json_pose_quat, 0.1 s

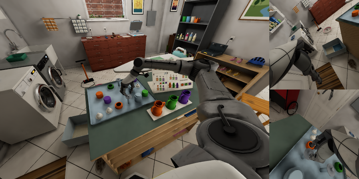R 595 -222 121, 0 0 -100, -5 100 0, 26, tips 15 30 134, 26 71 135, 7 72 135, -11 44 71. L 425 524 250, 0 0 -100, -100 0 0, 104, tips 9 10 133, 25 -112 135, 6 -113 135, -11 -113 131. Base. Head -27 40. Camera 130 -38 578, 68 -35 -65, -45 -89 0
{"right": {"position": [0.595, -0.222, 0.121], "rotation": [0.000, 0.023, -1.000, 0.000], "gripper": 0.026, "thumb": [0.015, 0.030, 0.134], "index": [0.026, 0.071, 0.135], "middle": [0.007, 0.072, 0.135], "ring": [-0.011, 0.044, 0.071]}, "left": {"position": [0.425, 0.524, 0.250], "rotation": [0.000, 0.708, -0.707, -0.001], "gripper": 0.104, "thumb": [0.009, 0.010, 0.133], "index": [0.025, -0.112, 0.135], "middle": [0.006, -0.113, 0.135], "ring": [-0.011, -0.113, 0.131]}, "base": [0.000, 0.000, 0.000], "head": [-0.472, 0.699]}

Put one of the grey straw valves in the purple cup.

{"right": {"position": [0.597, -0.223, 0.115], "gripper": 0.023, "thumb": [0.015, 0.033, 0.134], "index": [0.026, 0.069, 0.135], "middle": [0.007, 0.069, 0.135], "ring": [-0.011, 0.044, 0.072]}, "left": {"position": [0.425, 0.525, 0.250]}}
